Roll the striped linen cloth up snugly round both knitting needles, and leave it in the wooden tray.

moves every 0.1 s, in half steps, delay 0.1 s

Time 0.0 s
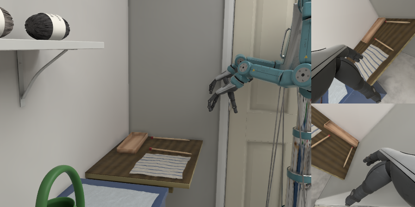C510 R597570732500600500409500542096t515488623i521606624m504606625e691527711 L581575629500600500591500458096t515512623i521394624m504394625e646529559

hold
B503502500
B510507501
B520514502
B530521503
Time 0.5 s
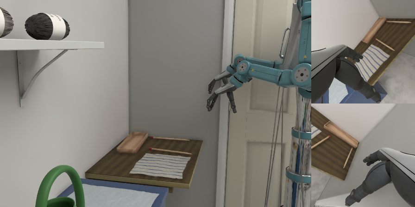C510 R593569731500600500409500541096t515488623i521606624m504606625e686527711 L577575627500600500591500459096t515512623i521394624m504394625e641529558

B539526503
B545531503
B549534504
B551536504
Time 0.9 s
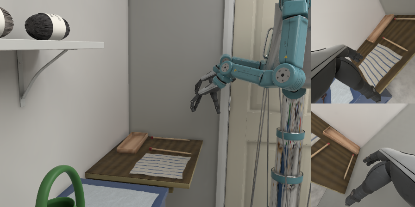C510 R568570726500600500409500540096t515488623i521606624m504606625e662527707 L553575622500600500591500460096t515512623i521394624m504394625e619529553

B552536504
B550534504
B546532504
B541528504
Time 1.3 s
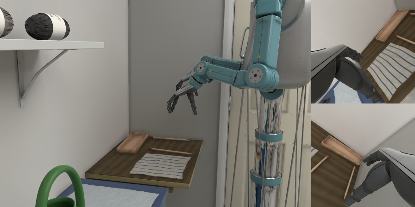C510 R540570719500600500408500539096t515488623i521606624m504606625e635527702 L526575616500600500592500461096t515512623i521394624m504394625e593529548

B534523503
B525517502
B515510501
hold
